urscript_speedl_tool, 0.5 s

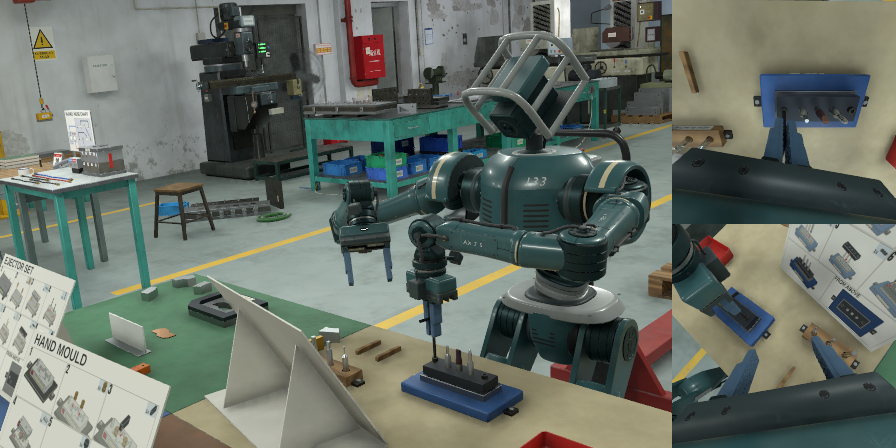R 33 494 1563, 4 79 -61, -100 1 -6, 74. L 152 574 1428, 0 100 -1, 51 -1 -86, 5. Base. Camera 703, -2 23 97, 100 9 0

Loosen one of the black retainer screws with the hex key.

speedl(in_tool([0.000, 0.000, 0.000, 0.00, 0.00, 0.00]), a=5) # right
rq_move(83) # right
speedl(in_tool([-0.002, -0.002, 0.000, 0.00, 0.01, -1.96]), a=5) # left
rq_move(255) # left
set_base([0.000, 0.000, 0.000])
